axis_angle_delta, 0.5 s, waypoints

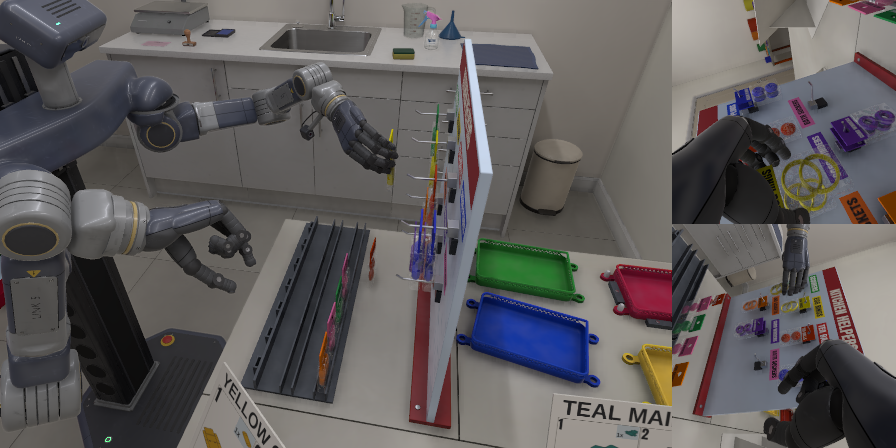R 497 -319 383, 60 0 -80, 30 93 23, 16, tips 15 25 125, 15 68 126, 7 44 74, -10 41 66, -21 39 60. L 657 86 345, 90 -1 -44, 1 100 0, 54, tips 15 -11 125, 21 -79 126, 4 -79 125, -12 -74 122, -27 -78 109. Base. Camera 705 -726 788, -15 78 -60, 98 18 0

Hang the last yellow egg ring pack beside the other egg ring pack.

right position: 0.0 0.0 0.0; rotation: 0.85 0.34 0.41 0.1; gripper: 1.6; thumb: 0.0 0.0 0.0; index: 0.0 0.0 0.0; middle: 0.0 0.0 0.0; little: 0.0 0.0 0.0
left position: 2.4 -0.8 2.1; rotation: -0.12 -0.80 0.58 0.4; gripper: 5.0; thumb: 0.0 -0.3 0.0; index: 0.0 0.1 0.0; middle: 0.0 0.1 0.0; ring: 0.0 -0.1 0.0; little: 0.0 0.0 0.0
base: 0.0 0.0 0.0
